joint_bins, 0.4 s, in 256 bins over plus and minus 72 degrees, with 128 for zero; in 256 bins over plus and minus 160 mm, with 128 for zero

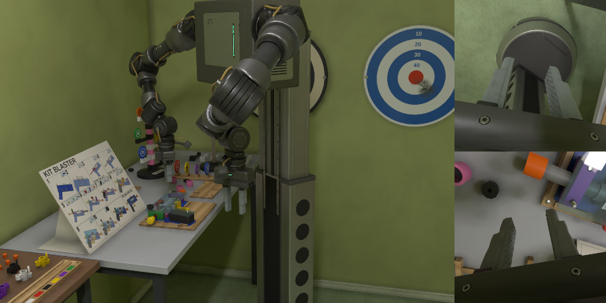R joints 30 67 -103 119 -27 -46 -49, 166 -387 95, -1 0 -100, 26 96 0, 36. L joints 67 34 -124 132 -65 -45 29, 249 249 181, 0 0 -100, 42 -91 0, 37. Torso joints 933. Base. Camera 992 1447 716, -50 -83 -25, -85 52 -3

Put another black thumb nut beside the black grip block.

122 132 116 116 156 139 72 84 128 128 128 128 128 128 128 87 128 128 128 128
